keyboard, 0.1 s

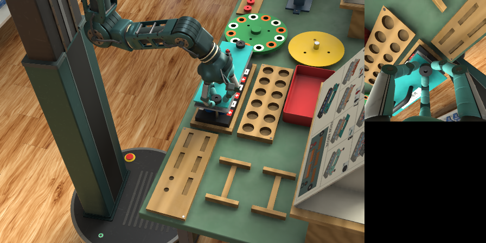R 23 996 993, 1 100 0, -99 1 14, 31, tips 0 -23 151, 21 12 151, -20 12 152. Base. Camera 1114, -6 74 67, 100 8 0

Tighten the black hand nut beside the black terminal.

> z4 thumb 0 -2 1 index 1 1 1 middle -1 1 0
